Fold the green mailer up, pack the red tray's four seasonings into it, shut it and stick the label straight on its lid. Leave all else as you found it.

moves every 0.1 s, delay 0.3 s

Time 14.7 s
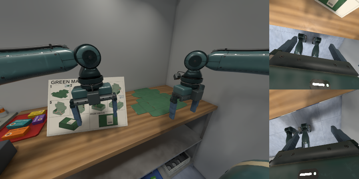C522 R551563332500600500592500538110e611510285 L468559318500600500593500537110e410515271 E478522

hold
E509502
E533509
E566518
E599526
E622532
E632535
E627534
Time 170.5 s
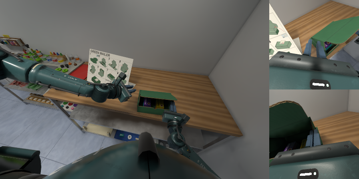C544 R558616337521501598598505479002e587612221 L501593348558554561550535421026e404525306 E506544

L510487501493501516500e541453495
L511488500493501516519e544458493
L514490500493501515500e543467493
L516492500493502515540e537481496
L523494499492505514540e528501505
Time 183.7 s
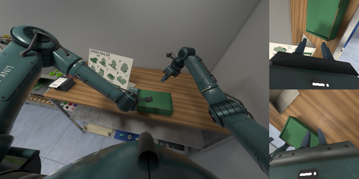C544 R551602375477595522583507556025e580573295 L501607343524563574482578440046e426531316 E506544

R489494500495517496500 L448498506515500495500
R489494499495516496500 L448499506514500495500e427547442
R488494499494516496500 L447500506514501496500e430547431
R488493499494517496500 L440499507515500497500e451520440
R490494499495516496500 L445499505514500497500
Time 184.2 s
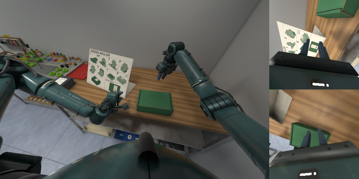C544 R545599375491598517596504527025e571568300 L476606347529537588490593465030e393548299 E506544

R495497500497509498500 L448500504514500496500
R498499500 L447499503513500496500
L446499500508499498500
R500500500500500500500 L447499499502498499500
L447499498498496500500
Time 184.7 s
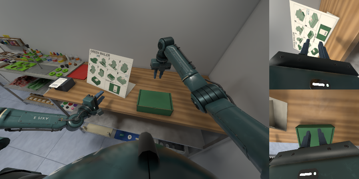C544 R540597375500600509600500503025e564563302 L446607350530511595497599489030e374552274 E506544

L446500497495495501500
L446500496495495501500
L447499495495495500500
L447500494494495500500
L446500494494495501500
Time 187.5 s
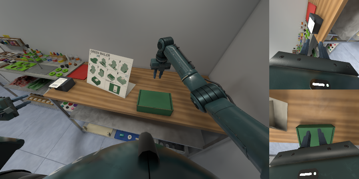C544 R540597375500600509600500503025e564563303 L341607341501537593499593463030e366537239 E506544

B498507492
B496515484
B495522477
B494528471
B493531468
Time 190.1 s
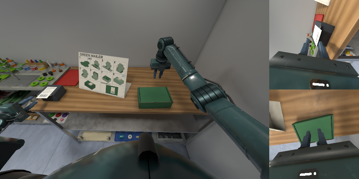C544 R540597375500600509600500503025e564563303 L341618348503510599500599490030e369551260 E506544

L501502518502500500500
L501501516502500500500
L501501510
hold
hold
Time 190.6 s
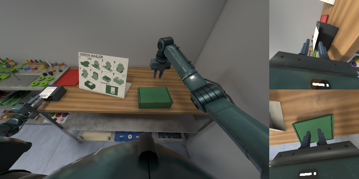C544 R540597375500600509600500503025e564563303 L342621356504501600500600499030e375562269 E506544

L500500500500500500470
hold
hold
hold
hold
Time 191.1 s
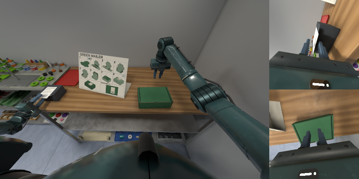C544 R540597375500600509600500503025e564563303 L342621358503500600500600500020e375562270 E506544

hold
hold
hold
L499497493
L499493485
L499489481
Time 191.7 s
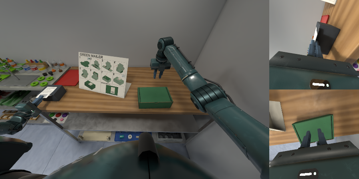C544 R540597375500600509600500503025e564563303 L342621358503500600500600500000e375562270 E506544

L500486481
L500479478
L503472474500500500500
L516473476
L533479483500500500500
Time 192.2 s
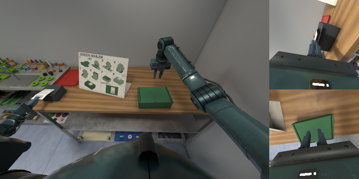C544 R540597375500600509600500503025e564563303 L342615349503500600500600500000e369552260 E506544

L546488492
L552496498
L554500502500500500500
L554501502
L553500501
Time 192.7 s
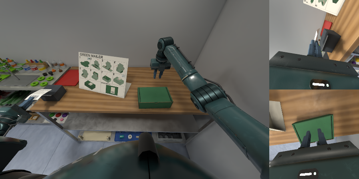C544 R540597375500600509600500503025e564563303 L360604340502500600500600500000e366540245 E506544

L553500501500500500500
L554500502499500500500
L554500502
L553500502500500500500
L552500502
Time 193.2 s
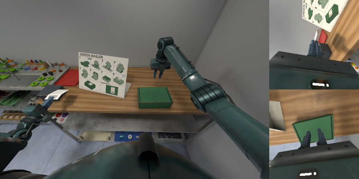C544 R540597375500600509600500503025e564563303 L389604341502501600500600499000e366542248 E506544

L553500502500500500500e506516530
L554500501e510518534
L553498502500500500500
L553501501499499500500
L553500502
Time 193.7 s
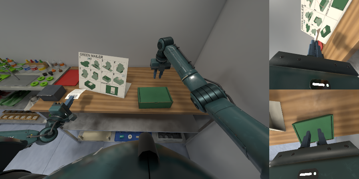C544 R540597375500600509600500503025e564563303 L415604341501502600500600498000e370550262 E506544

L553500502e526525540
L553499501500500500500e532525540
L554499502e535526537
L554500503499499500500e539527533
L553500503e543525531
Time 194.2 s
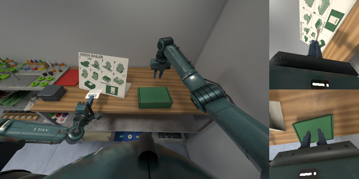C544 R540597375500600509600500503025e564563303 L447604342500503600500600497000e382564282 E506544

L553500504e545523527
L553500505e547521523
L553500507e548518520
L553500507e549515517
L552500508499500500500e550512513
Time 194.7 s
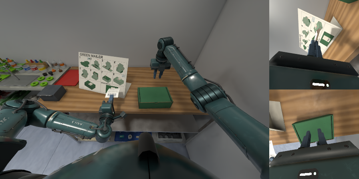C544 R540597375500600509600500503025e564563303 L476604344499504600500600496000e406577298 E506544

L552500509e550510509
L552500509499500500500e550509506
L553501508e551507503
L553501508500500500500e551505500
L552503508e551504496
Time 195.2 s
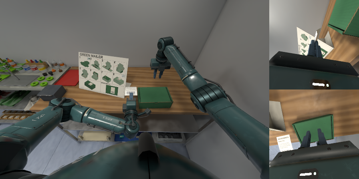C544 R540597375500600509600500503025e564563303 L502604348498504600500600496000e433584305 E506544

L551506507499500500500e550503492
L548509504e548502489
L539509502
L528508501
L514505501
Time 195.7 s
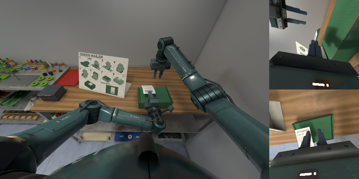C544 R540597375500600509600500503025e564563303 L530606351497505600500600495000e461586302 E506544

hold
L500500500
hold
hold
hold
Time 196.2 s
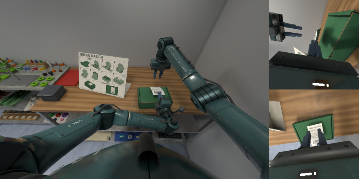C544 R540597375500600509600500503025e564563303 L541608352497506600500600494000e469586299 E506544

L500500501
L500501501
hold
hold
hold
R500509500 L501507500
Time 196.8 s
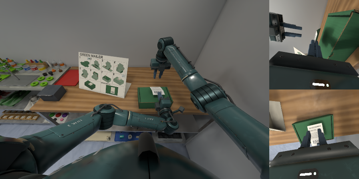C544 R540597375500600509600500503025e564563303 L541609352497506600500600494000e469586299 E506544

R501518500 L502513501500501500500
R502525500 L501515502
R501526500 L500514503500501500500
R501528500 L500513503
R501527500 L500511503
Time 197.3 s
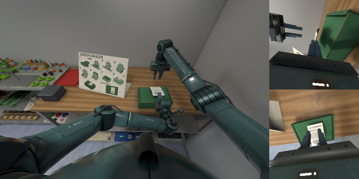C544 R540602375500600509600500503025e564566302 L541612352498506600500600494000e470588297 E506544

R501523500 L500507501
R501519500
R500515500
R500513500
R500512500
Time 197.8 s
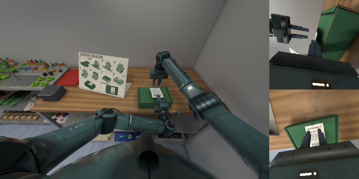C544 R541617374500600509600500503025e564572299 L541617353499505600500600494000e471589295 E506544

R500512501
R500511501
R500510500
R500506500
R500505500
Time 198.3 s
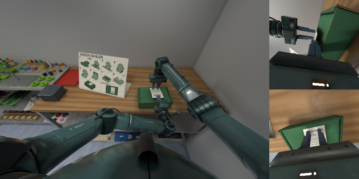C544 R541623374500600509600500503025e563574299 L541617353499506600500600494000e471589295 E506544

hold
L500501500
L500501500500500500513
L500500500
L500499500
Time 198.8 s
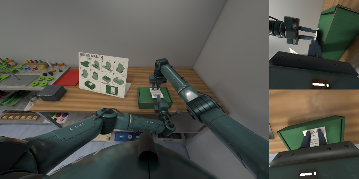C544 R541624375500600509600500503025e563574299 L541617354499506600500600494000e471589296 E506544

L500498500
L500499498
L500500492
L501500484
L502500478
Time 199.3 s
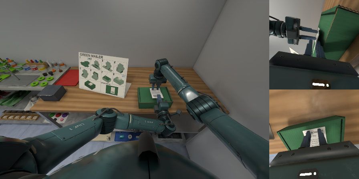C544 R541624375500600509600500503025e563574299 L541617353499506600500600494013e470589296 E506544

L501501481e501502498
L501505484499499500500
L502508487497499500500
L503513493494499500500
R500505499 L504516500493499500500
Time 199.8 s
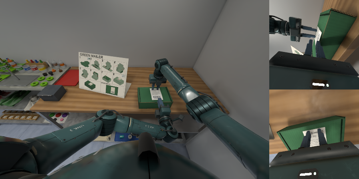C544 R541624375500600509600500503025e563574299 L541617344499506600500600494013e471591294 E506544

R501505493 L502513506
R501505487 L500507509
R501505484499501500500 L500502507
R501506482
R502506482
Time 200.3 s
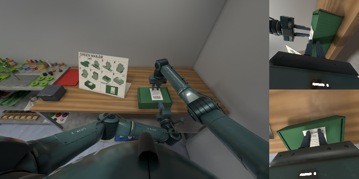C544 R541624372500600510600500503025e565577297 L543623343497514599500599486013e472592292 E506544

R502506481
R501506482
R501506481
R501506481
R501506481
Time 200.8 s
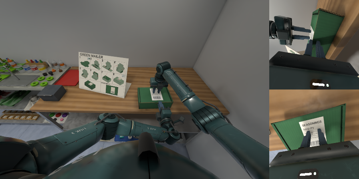C544 R541624365500599511600500502025e570584292 L543623344497514599500599486013e473592292 E506544

R501506481
R502506482
R502506482
R502507481
R501507481e509507490
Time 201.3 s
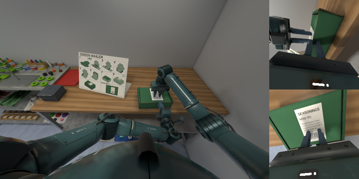C544 R541624356500599511600500503025e574589287 L543623344497514599500599486013e473592292 E506544

R501507482
R501507487
hold
hold
hold
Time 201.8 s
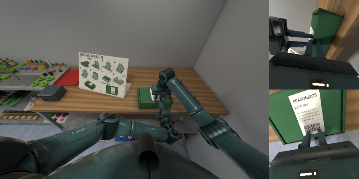C544 R541625349500599511600500502025e578593283 L543624344497514599500599486013e473592292 E506544

R500496498 L496498493500500500537
R502485499498500500525 L492494482499500500500
R507470503e512482512 L483488474497500500500
R514462505501500500500e525470515 L474484471495500499500
R524462506e534465511 L466483476492500499500
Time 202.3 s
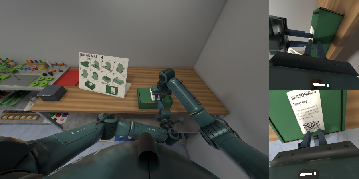C544 R542622348500600509600500502028e578592283 L541622340497514599500599486025e470593292 E506544

R532466506502499500500e537465505 L462483482490500500500
R535469506502499500500e537464501 L466486488492499500500
R533471506502500500500e534463499 L475490492494499500500
R526477505e525469498 L487495496
R519484503501500500500e517478497
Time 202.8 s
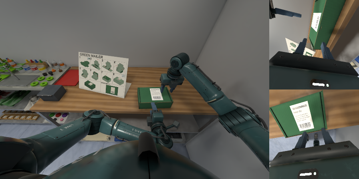C544 R555603352500599512600500503050e595574288 L524614329498528596501596472050e452594297 E506544

R510492502e509489498
R504497501
L500500500
hold
hold
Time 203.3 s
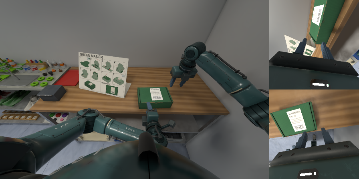C544 R564595353500599514600500503050e603563287 L521612328498531595501595469050e450593298 E506544

hold
hold
hold
hold
hold
